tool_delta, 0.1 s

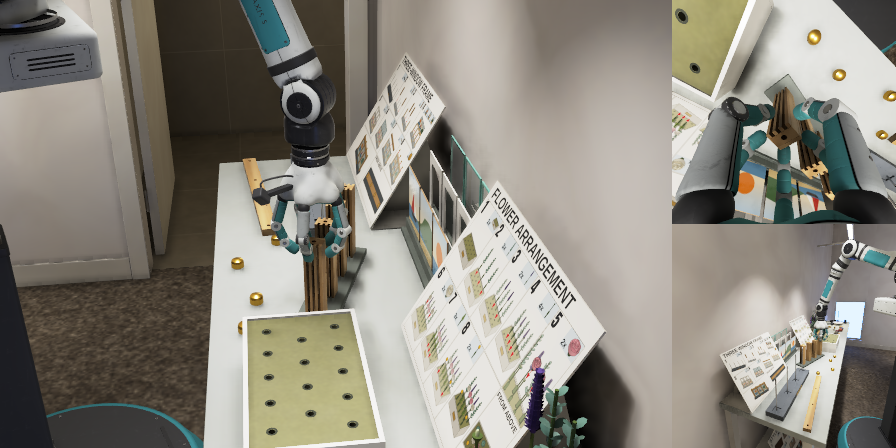R -50 631 1170, 0 100 0, 24 0 97, 46, tips 0 -31 147, 30 -9 146, 18 25 146, -18 25 146, -30 -10 146. Base. Camera 784, -1 45 89, 100 2 0

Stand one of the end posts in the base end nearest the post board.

R500501505500500500500t500500500i500500500m500500500r500501500l500500500
